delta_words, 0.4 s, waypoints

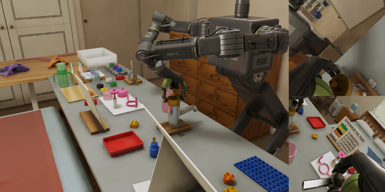R 13 323 1319, -1 100 0, -66 -1 -75, 30, tips 16 23 124, 24 68 125, 7 68 125, -10 43 56, -22 42 50. L 103 405 975, 1 100 1, -96 1 -28, 57, tips 15 -11 125, 24 -82 125, 6 -83 126, -10 -41 66, -21 -39 59. Base. Camera 546, -1 37 93, 100 4 0

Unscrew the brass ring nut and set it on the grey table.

R near 1 tipaway 0 close 15t503527492i497486495m499487496r500500500l501499501 L near 2 tipnear 1 close 3t500498500i500503500m500503500r500500500l499500499 B500500500
